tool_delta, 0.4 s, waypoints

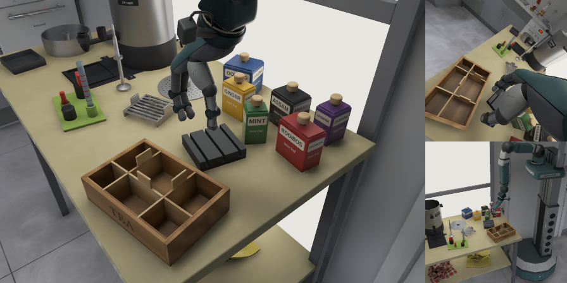R -27 310 461, 9 97 -25, -61 25 75, 55, tips 16 9 124, 24 79 125, 6 80 125. Camera 473, 0 62 79, 100 1 0

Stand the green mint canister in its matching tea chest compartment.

R431517491487514528491t500506500i500497500m500497500
